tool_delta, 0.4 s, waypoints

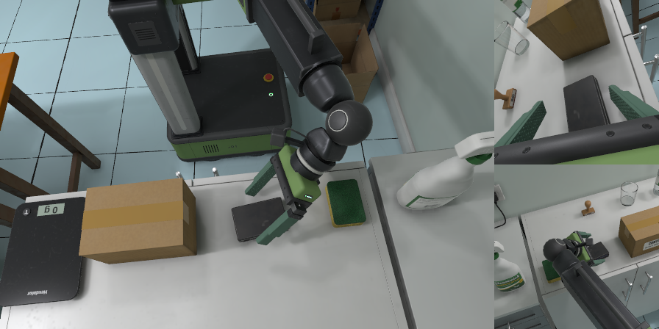R -22 649 184, -60 70 -38, -20 32 93, 110. Camera 703, -6 91 41, 100 7 0

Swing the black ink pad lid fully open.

R510505494535474525500
